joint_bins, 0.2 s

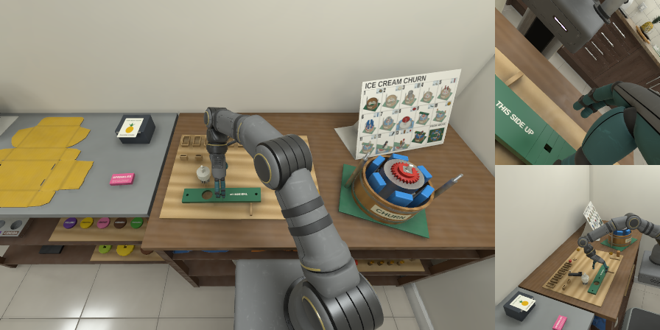R joints -23 54 10 64 12 95 -149, 411 241 930, -1 0 -100, -100 5 1, 71, tips 13 -2 104, 20 81 106, 5 81 105. Torso joints 577. Base. Head 0 52. Camera 15 160 1542, 61 0 -79, 0 -100 0

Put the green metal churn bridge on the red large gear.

127 133 128 128 126 124 127 225 128 128 128 128 128 128 128 128 128 128 128 128 128 128 128
